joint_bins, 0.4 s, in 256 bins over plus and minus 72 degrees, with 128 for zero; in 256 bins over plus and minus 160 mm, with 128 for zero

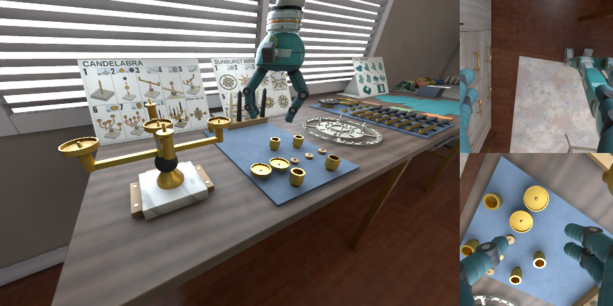R joints 69 82 -56 109 91 -85 13, 442 -338 165, 1 1 -100, 86 51 1, 61, tips 0 -40 145, 12 39 147, -12 39 147. L joints 88 137 -54 120 -55 102 -77, 221 468 396, 0 0 -100, 0 -100 0, 126, tips 0 75 145, 12 -74 147, -12 -74 147. Torso joints 464. Base. Head -34 30. Camera 182 -51 277, 72 -48 -50, -56 -83 0

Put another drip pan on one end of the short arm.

113 130 120 126 119 148 143 125 128 128 128 128 128 128 128 128 128 128 129 128 128 128 128 128 255 128 128 128 128 128 128 128 128 128 127 128 128 128 128 128
